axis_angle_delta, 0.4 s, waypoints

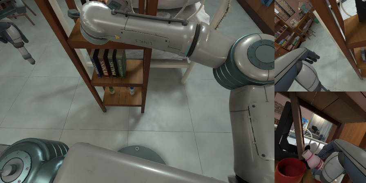R 583 216 893, 58 21 -79, 82 -22 54, 31, tips 17 22 122, 24 69 122, 10 67 127, -8 28 65, -17 31 57. L 352 450 880, 0 0 -100, -65 -76 0, 93, tips 15 10 122, 21 -103 119, 4 -105 123, -13 -106 119, -28 -102 98. Camera 116 16 1162, 50 12 -86, 24 -97 0

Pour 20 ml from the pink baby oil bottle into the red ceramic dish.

right position: 0.0 0.0 -0.2; rotation: -1.00 -0.01 0.02 4.4; gripper: 1.6; thumb: 0.0 2.4 -0.7; index: 0.0 -0.2 0.0; middle: -0.5 -2.4 -1.0; ring: 0.0 0.0 -0.2; little: 0.0 0.0 0.1
left position: 0.0 0.1 0.0; rotation: -0.06 -0.03 -1.00 0.5
